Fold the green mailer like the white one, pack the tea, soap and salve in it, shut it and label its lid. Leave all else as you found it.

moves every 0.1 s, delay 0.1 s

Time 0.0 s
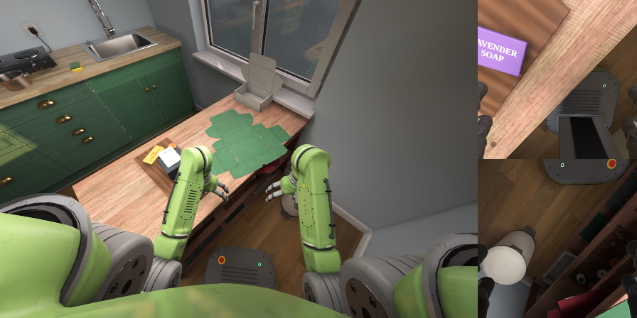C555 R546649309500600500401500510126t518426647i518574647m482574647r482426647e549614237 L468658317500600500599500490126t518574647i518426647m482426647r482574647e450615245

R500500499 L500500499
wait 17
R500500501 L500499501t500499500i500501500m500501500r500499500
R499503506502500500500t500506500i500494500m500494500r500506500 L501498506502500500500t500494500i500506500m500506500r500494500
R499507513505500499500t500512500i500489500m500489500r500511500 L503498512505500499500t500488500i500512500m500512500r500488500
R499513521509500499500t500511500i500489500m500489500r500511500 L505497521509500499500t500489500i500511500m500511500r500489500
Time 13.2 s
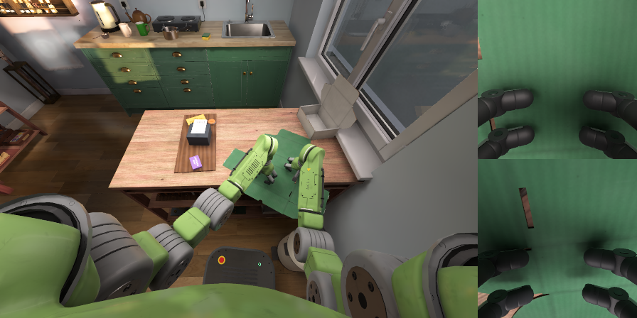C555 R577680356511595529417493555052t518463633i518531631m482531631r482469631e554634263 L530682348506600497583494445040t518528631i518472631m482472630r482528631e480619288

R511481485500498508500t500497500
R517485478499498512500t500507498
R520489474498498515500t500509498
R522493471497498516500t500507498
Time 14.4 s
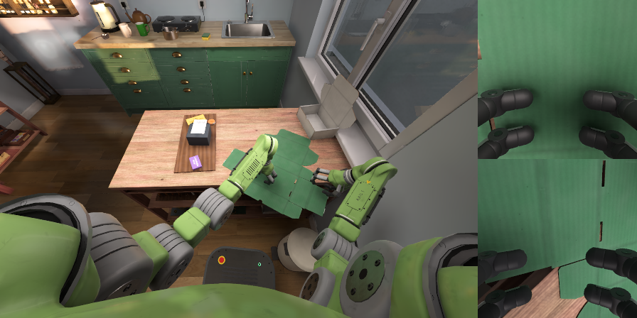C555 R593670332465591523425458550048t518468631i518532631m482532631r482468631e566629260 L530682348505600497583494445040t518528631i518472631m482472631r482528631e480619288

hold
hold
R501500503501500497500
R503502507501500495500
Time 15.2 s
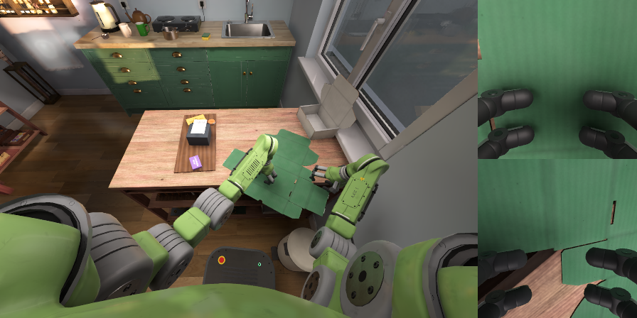C555 R598674341483594529419470550048t518468631i518532631m482532631r482468631e565631261 L530682348505600497583494445040t518528631i518472631m482472631r482528631e480619288

R506512515503501490500
R503514509503501493500
R500514502
R498512497
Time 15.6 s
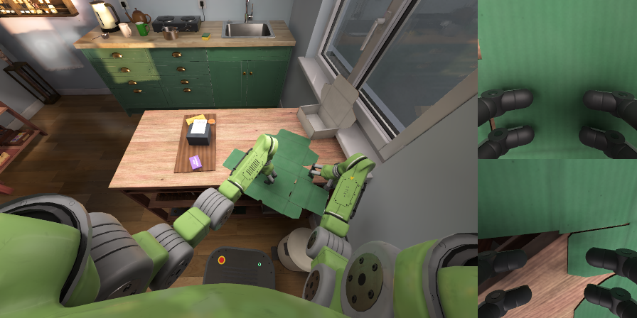C555 R600680344491594532417476550048t518468631i518532631m482532631r482468631e563633261 L530682348505600497583494445040t518528631i518472631m482472631r482528631e480619288

R497508495
R497503496
R497500496 L499504496
R497500495t500500501 L498504494
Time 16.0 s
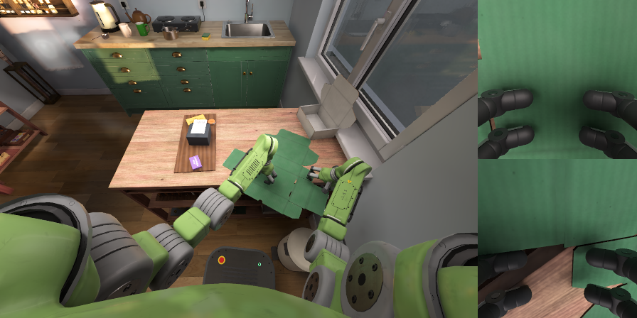C555 R599681343491594532417476550048t518468631i518532631m482532631r482468631e562634259 L530682348505600497583494445040t518528631i518472631m482472631r482528631e480619288

R496500492 L496504491
R495499489500501500500 L494504489499501499500
R494498485500503500500t500501500 L494504489499503499500
R493499481500506500500t500501499 L494504491499505500500
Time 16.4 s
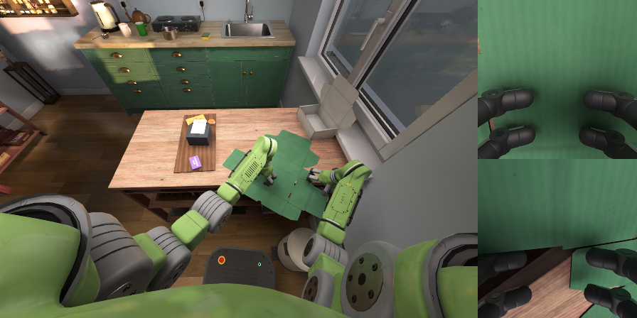C555 R597681338492594532418476552049t518467632i518532631m482532631r482468631e559635255 L528682345506600497581493442040t518528631i518472631m482473631r482528631e478620286

R493500478500508500500 L495504493499508500500
R494500476500509500500t500502499 L496504495499509500500i500499500m500498502
R494500476499510500500 L496503496499509500500
R493500478499509500500 L497503497499509499500m500497502
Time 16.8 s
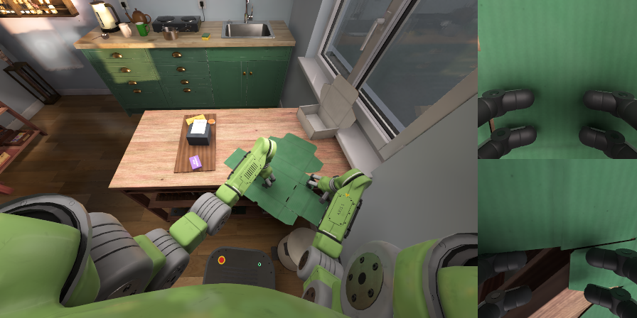C555 R595681329496594533425476561048t518468631i518532631m482532631r482468631e554636247 L527682344505600496574494433039t518528631i518473630m482474630r482528631e478620285

R494499483500507500500t500501499 L498503497499507499500i500498501m500496502
R496499489500505500500 L498503498500504499500
R498498498500502502500 L498503498500502500500m500495503
R499496505499500504500
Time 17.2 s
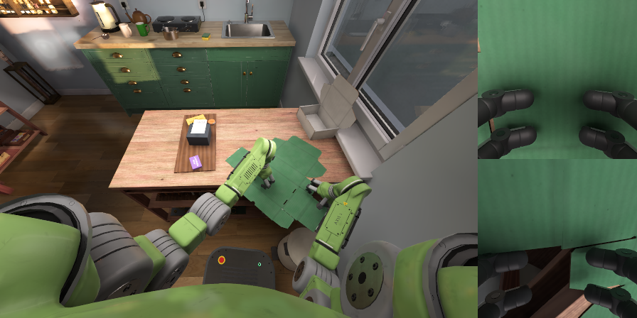C555 R593681325498594533430475567047t518468630i518532631m482532631r482468631e551637243 L527682344505600496569494428039t518528631i518473630m482474630r482528631e477620285

R499495509499498507500 Li500498502m500494503
R498494510499497511500t500500501
R496494509499496514500t500499501 Lm500493503
R495495508499496514500
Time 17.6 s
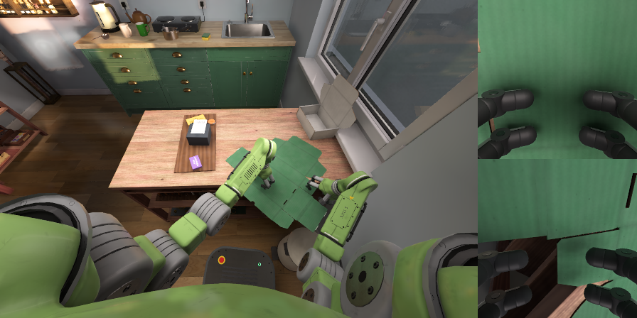C555 R592679329482593531432466564047t518468631i518532631m482532631r482468631e557635250 L527682344504600496569494428040t518528631i518473630m482474630r482528631e477620285

R496496506499497512500 Lm500493503
R497497504499498508500 Li500498502m500493503
L498503499m500493503
Li500497502
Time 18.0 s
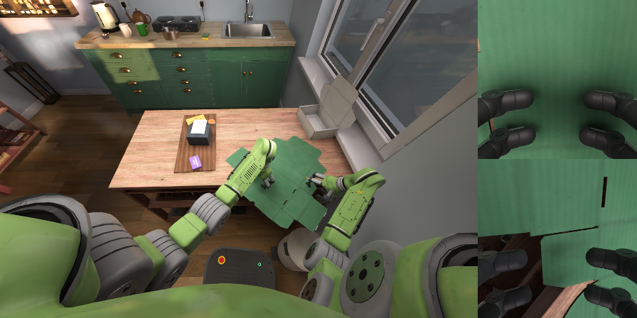C555 R591678331470591529434458563048t518468631i518532631m482532631r482468631e561634254 L527682344504600496570494428040t518528631i518473630m482473630r482528631e477620285

R499500499500500500500 Lm500493503
Lm500493503
hold
R499499500
Lm500493504
R499499501
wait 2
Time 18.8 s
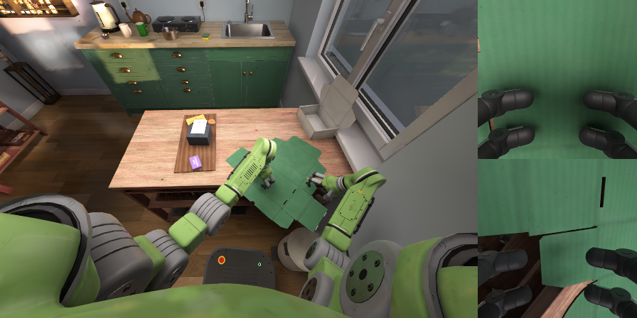C555 R591678331470591529434458563048t518468631i518532631m482532631r482468631e561634254 L527682344504600496570494428040t518528631i518472631m482472630r482528631e477620285

Li500497502m500493503
hold
R498502500 L498504499
R498507501 L498506499i500496502
R496511504 L498508499m500492504
R492514508 L498509499m500492504
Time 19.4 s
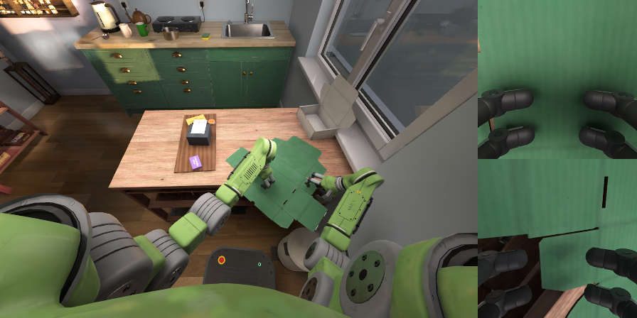C555 R590681332469591529434458563048t518468631i518532631m482532631r482468631e561634255 L527682344504600496570494428040t518528631i518473630m482472630r482528631e478620285

R488510512500501500500 L498510499
R486502514
R486491513 L498509498498501499500
R489481511 Li500495504
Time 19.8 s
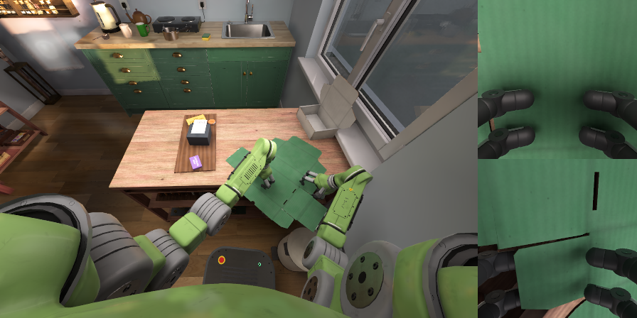C555 R585682337470591529435458563048t518468631i518532631m482532631r482468631e560635256 L527683344504600497570495428040t518528631i518473629m482473629r482528631e478620285

R490475510 Li500495504
R488474511 Lm500491506
R485477514t500501500 Li500495504
R482482517 Lm500491506
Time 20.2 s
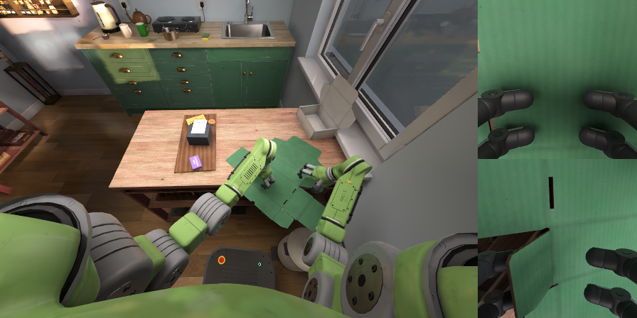C555 R580672342470591529435458563049t518467631i518532631m482532631r482467631e560633260 L527683344504600497569495428040t518528631i518472630m482472630r482528631e478620286

R480488520 Li500495504
R478495521t500502499
R478503520 Li500494505m500490506
R479511520
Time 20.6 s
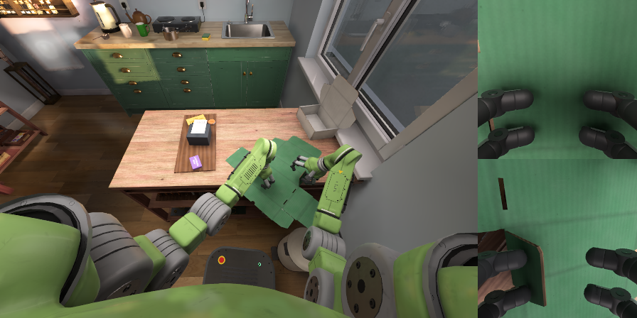C555 R570670351470591529435458563048t518468631i518532631m482532631r482468631e560632264 L527682344504600497569495428040t518528631i518472630m482472630r482528631e478620285

R482516517
R487518513 L498510499m500490506
R492516508t500499500
R495511504
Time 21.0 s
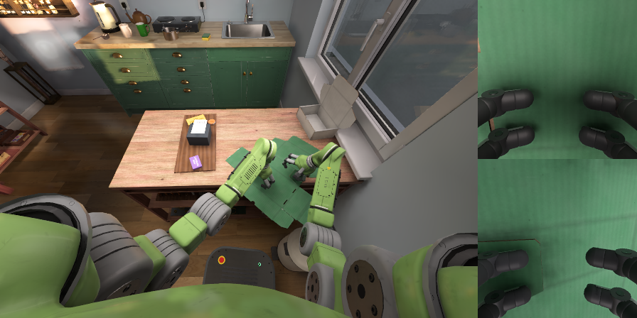C555 R566676356470591529435458563047t518469630i518532631m482532631r482468631e559633267 L527682344504600497570495428040t518528631i518472630m482472630r482528631e478620285

R498505502
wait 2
Li500493504
R500500500
R501497500 Lm500489507
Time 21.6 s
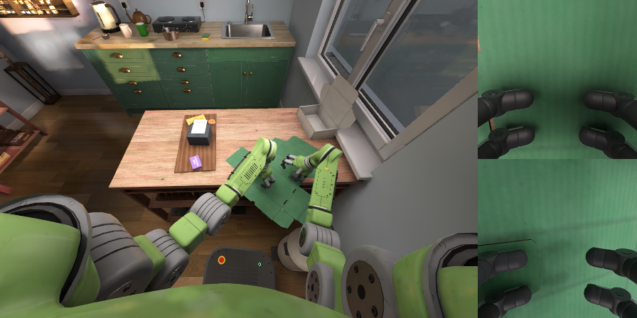C555 R565677356470591529435458563048t518468630i518532631m482532631r482468631e559633267 L527682344504600497570495428040t518528631i518472630m482472630r482528631e478620286

R503490498t500500501
R505480496
R506472494
R509467492499500498500
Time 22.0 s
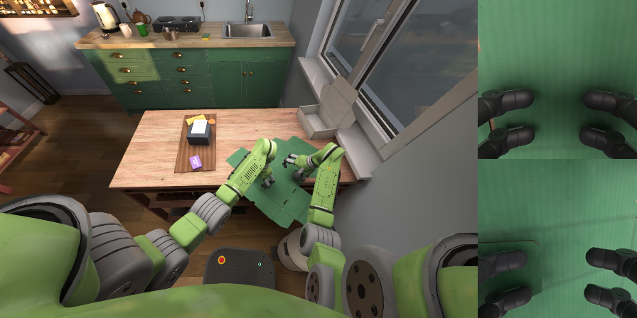C555 R567671355470591530435458563048t518468631i518532631m482532631r482468631e559632267 L527682344504600496570495428040t518528631i518472630m482472630r482528631e478620286

R511470490497500495500t500504500i500495500m500495500r500505500
R513480488494500491500 Li500492504
R515491487492501488500i500495500m500495500r500505500
R516499487491501485500t500505500i500495500m500495500r500505500 Lm500488506
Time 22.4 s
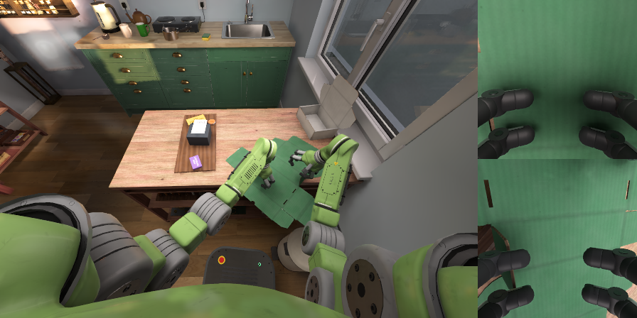C555 R573660349481595524431470566040t518472631i518527631m482527631r482473631e559628267 L527682344504600496570495428040t518528631i518472631m482472630r482528631e478620286

R515503487490501484500i500496500m500496500r500504500
R514504487490501485500t500504499
R512504489492501487500t500499499i500498499m500498499r500502499
R508503493494500490500t500502498i500493497m500493497r500507497
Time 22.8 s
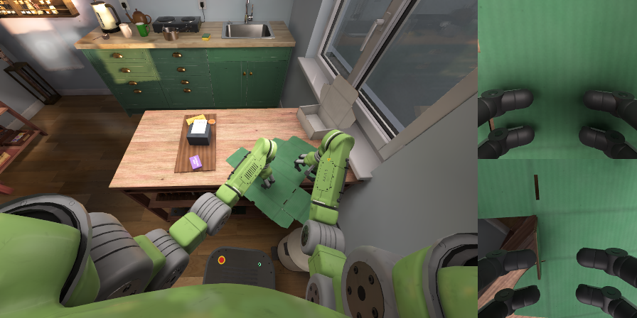C555 R580662343502599511428494569031t518476630i518523630m482523630r482477630e557626267 L527682344504600496570495428040t518528631i518472631m482472630r482528631e478620286

R505501497496500494500t500499500i500499500m500499500r500501500
R502501499t500503499i500496499m500496499r500504499
Rt500501501i500503502m500503502r500497502
Ri500503501m500503501
